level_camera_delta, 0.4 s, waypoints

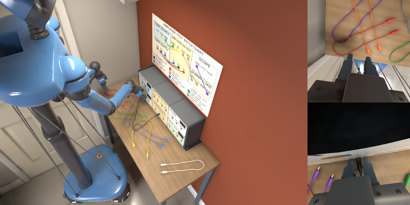R -82 1258 1192, 42 87 26, 52 0 -85, 23. L -393 1167 1212, 12 99 7, 51 0 -86, 30. Base. Camera 1318, 0 74 67, 100 0 0

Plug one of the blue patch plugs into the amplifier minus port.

R497493498500500500503 L500500500 B500500500
